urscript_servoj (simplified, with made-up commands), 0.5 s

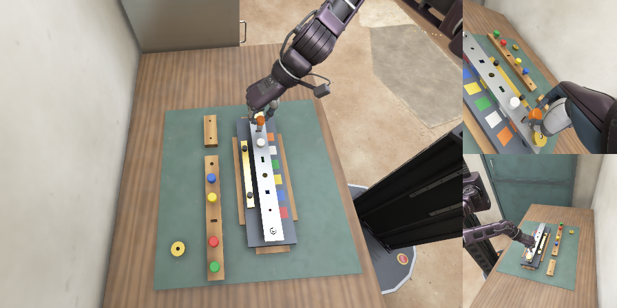R joints 86 111 -99 129 57 -50 46, 334 -421 116, 0 0 -100, 96 -27 0, 9, tips 13 24 104, 13 53 105, 5 38 52, -8 35 47, -18 35 43. Torso joints 696. Base. Camera 574 -167 599, -24 -40 -89, -82 56 -3
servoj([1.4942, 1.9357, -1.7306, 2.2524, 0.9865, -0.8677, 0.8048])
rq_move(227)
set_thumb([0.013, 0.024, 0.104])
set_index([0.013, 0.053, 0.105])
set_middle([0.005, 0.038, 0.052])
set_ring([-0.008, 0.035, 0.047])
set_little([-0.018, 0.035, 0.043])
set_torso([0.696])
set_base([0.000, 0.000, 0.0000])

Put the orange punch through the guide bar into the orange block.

servoj([1.4937, 1.9280, -1.7319, 2.2472, 0.9837, -0.8694, 0.8098])
rq_move(255)
set_thumb([0.014, 0.036, 0.101])
set_index([0.015, 0.042, 0.102])
set_ring([-0.008, 0.034, 0.047])
set_base([0.000, 0.000, 0.0002])
